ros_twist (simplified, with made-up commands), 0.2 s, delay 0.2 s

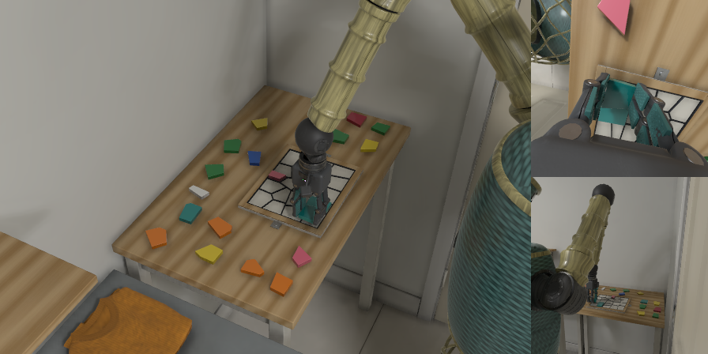R 571 -38 52, 1 1 -100, 100 4 1, 43. Base. Camera 28 978 1173, 41 -63 -66, -84 -55 -1

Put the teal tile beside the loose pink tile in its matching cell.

twist: {linear: {x: 0.000, y: 0.000, z: 0.000}, angular: {x: 0.02, y: 0.03, z: 0.01}}
gripper: {position: 0.041}
cmd_vel: {linear: {x: 0.000, y: 0.000}, angular: {z: 0.00}}
